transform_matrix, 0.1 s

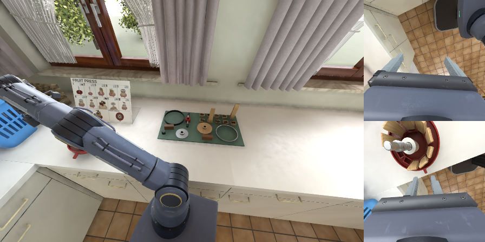R 643 -261 226, 0 -1 -100, -99 13 0, 33. L 452 164 384, -1 0 -100, -97 26 1, 110. Base. Head -74 46. Camera 1 -76 663, 19 -67 -72, -96 -28 1
right matrix: -0.131 -0.991 -0.005 0.643 -0.991 0.131 -0.008 -0.261 0.009 0.003 -1.000 0.226; gripper: 0.033
left matrix: -0.259 -0.966 -0.010 0.452 -0.966 0.259 -0.004 0.164 0.006 0.009 -1.000 0.384; gripper: 0.110
base: 0.000 0.000 0.000
head: -1.291 0.804

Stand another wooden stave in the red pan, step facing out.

right matrix: -0.131 -0.991 -0.001 0.641 -0.991 0.131 -0.007 -0.262 0.007 0.000 -1.000 0.227
left matrix: -0.259 -0.966 -0.010 0.450 -0.966 0.259 -0.003 0.163 0.005 0.009 -1.000 0.384
base: -0.049 -0.009 0.000
